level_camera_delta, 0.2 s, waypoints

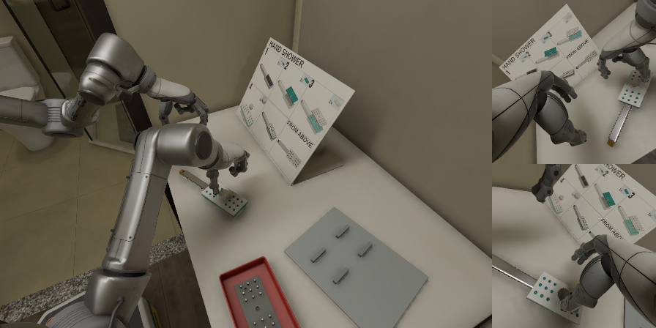R -74 486 439, -5 100 4, 63 0 78, 82, tips 11 2 134, 26 100 136, 7 100 135, -11 44 71. L -183 404 551, 0 100 0, -94 0 -34, 69, tips 12 -8 134, 25 -93 135, 7 -93 135, -11 -43 71. Base. Camera 565, -4 71 71, 100 5 0

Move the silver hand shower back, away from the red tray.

R465538493500500501493t500503500i500498500m500497500r500500499 L500500499500501500501t500499500r500500500 B499501500
